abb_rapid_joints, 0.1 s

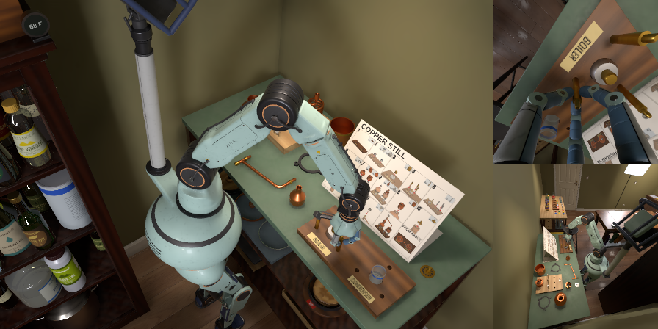R joints 53 31 111 9 36 -71, 284 -373 952, 3 1 -100, 98 19 3, 13, tips 0 -13 147, 13 8 147, -14 8 146. Torso joints 318. Base. Camera -386 -792 2157, 38 54 -75, 82 -57 0
MoveAbsJ [53.2,30.5,110.6,8.8,36.1,-70.9], vmax, fine, tool0;
g_MoveTo 13.2;
Set_thumb [0.0,-12.5,146.5];
Set_index [13.4,7.7,146.7];
Set_middle [-13.6,8.0,146.4];
Set_torso [318.3];
Set_base [0.0,0.0,0.0];

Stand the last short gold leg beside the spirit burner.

MoveAbsJ [53.4,28.5,110.4,8.3,38.3,-70.5], vmax, fine, tool0;
g_MoveTo 41.9;
Set_thumb [0.0,-30.5,146.5];
Set_index [27.5,15.7,146.7];
Set_middle [-28.6,16.0,146.4];
Set_base [-0.1,0.0,0.0];
